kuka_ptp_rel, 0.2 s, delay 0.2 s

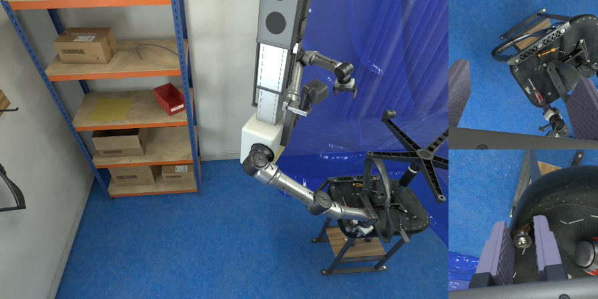R joints 66 -3 -96 31 -99 67 156, 637 -29 97, 0 0 -100, -87 49 0, 23. L joints 35 124 -5 128 115 -90 -67, 282 451 640, 25 22 -94, 97 -9 24, 94. Torso joints 372. Base. Camera 385 -1086 1585, -37 60 -72, 86 51 -1

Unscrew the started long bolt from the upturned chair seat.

R: PTP_REL {A1 0.14, A2 0.00, A3 -0.55, A4 0.10, A5 0.50, A6 -0.19, A7 -23.62}
R: GRIP(13.2)
